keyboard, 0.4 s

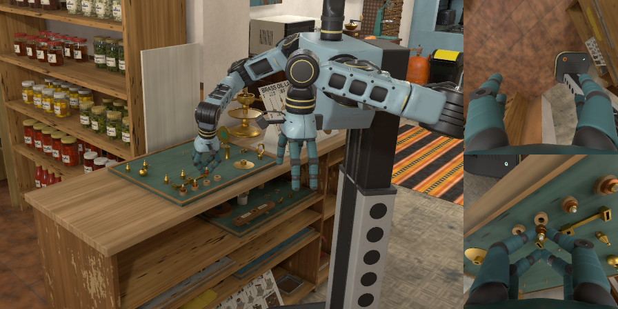R -84 683 1585, -7 98 21, -96 0 -29, 10, tips 19 -13 129, 19 14 130, -19 5 128, -19 -4 128. L 142 416 954, 0 100 0, -16 0 99, 112, tips 19 66 131, 19 -66 131, -19 -66 131, -19 66 131. Base. Camera 751, 1 37 93, 100 -1 0

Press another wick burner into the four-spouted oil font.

R> a1 r10 w1 x10
